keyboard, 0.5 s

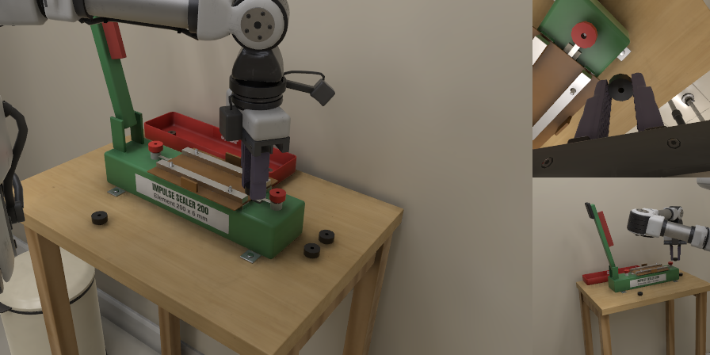R 0 362 618, 0 100 0, 37 0 -93, 22. Base. Camera 487, 2 49 87, 100 -5 0

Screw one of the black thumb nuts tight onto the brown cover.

> a25 f2 w40 q20 x22
